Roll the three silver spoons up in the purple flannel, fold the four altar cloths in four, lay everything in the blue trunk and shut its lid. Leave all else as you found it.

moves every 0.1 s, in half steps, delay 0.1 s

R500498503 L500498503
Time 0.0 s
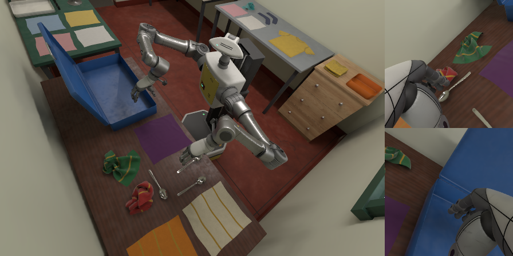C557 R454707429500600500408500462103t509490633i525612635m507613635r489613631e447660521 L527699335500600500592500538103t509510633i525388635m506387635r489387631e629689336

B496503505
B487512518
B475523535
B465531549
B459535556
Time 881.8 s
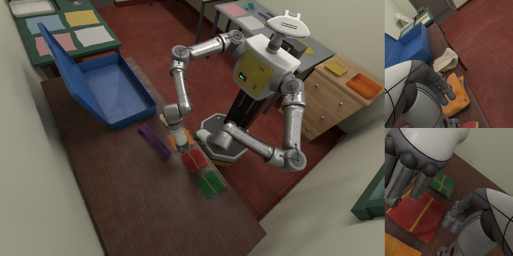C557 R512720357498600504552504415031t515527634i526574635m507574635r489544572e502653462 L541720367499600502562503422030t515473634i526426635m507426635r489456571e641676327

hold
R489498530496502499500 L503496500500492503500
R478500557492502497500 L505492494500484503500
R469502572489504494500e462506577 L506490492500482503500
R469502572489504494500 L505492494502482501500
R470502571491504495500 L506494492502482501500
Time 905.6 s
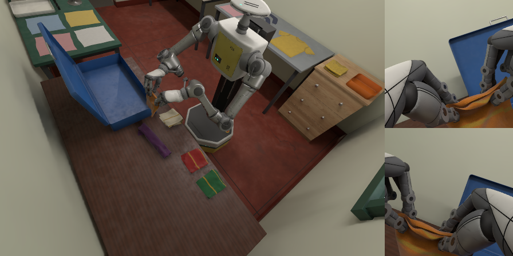C557 R458690429480579442431447451001t516539636i526555636m507556636r489545563e471713544 L470690413438578500569554549000t517460636i527446636m508445636r489454561e578729418

Lt502480493 B511426496
L502498501t502480493 B511426496
Lt502480494 B511427496
Lt502480494 B510430496
Lt502480494 B510432496
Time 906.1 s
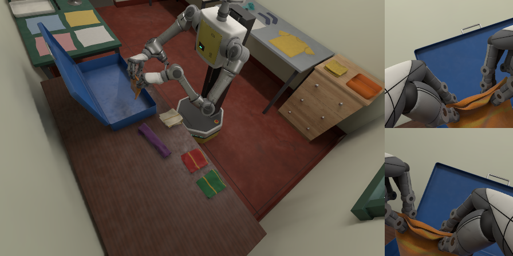C557 R429690459479579442430447453001t516539636i526555636m507556636r489545563e444713573 L441690443438579501569554548000t517460636i527446636m508445636r489454561e550729446

Lt502480493 B509435497
Lt502480493 B509439497
Lt502480493 B508444497
Lt502480493 B508450497
Lt502480493 B507456498
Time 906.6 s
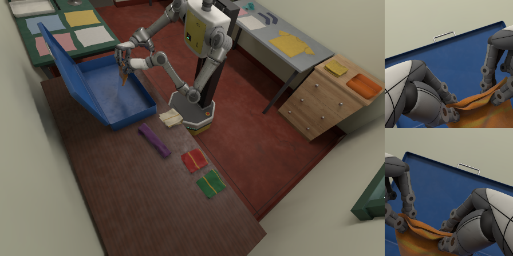C557 R407690484478579442430447453001t516539636i526555636m507556636r489545563e423713598 L418690467438579502570554547000t517460636i527446636m508445636r489454561e527729469

L504498498500500500500t502480493 B506462498
Lt502480493 B504469498
Lt502480494 B503476498
Lt502480494 B502484499
Lt502480494 B501492500
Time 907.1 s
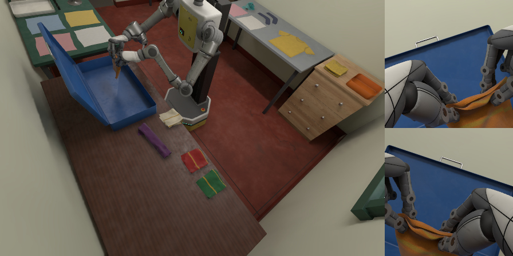C557 R396690496478579442429447454001t516539636i526555636m507556636r489545563e413712610 L407690480438579502570554547000t517460636i527446636m508445636r489454561e516729480

Lt502480493
Lt502480493
Lt502480493
Lt502480493
Lt502480493
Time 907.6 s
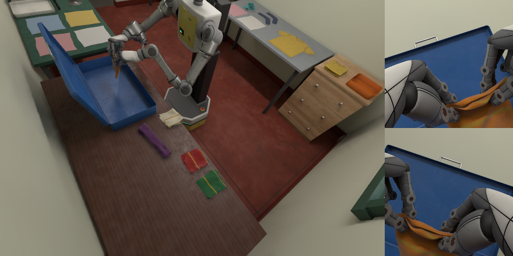C557 R396690496478579443429447454001t516539636i526555636m507556636r489545563e413713610 L407690479438579502570554547000t517460636i527446636m508445636r489454561e516729480

Lt502480493
Lt502480494
Lt502480494
Lt502480494
Lt502480493
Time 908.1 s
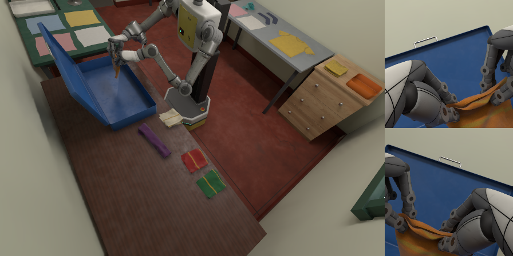C557 R396690496478579443429447454001t516539636i526555636m507556636r489545563e412713610 L407690479438579502570554547000t517460636i527446636m508445636r489454561e516729480

R497498500 L497498500t502480493
R479502491500498500500 L479502491t502480493
R461504482 L461504482500498500500t502480493
R450506479500498500500 L453508478501496498500t502480493
R450508479501498498500t502513496m499494497 L453508478t502480493
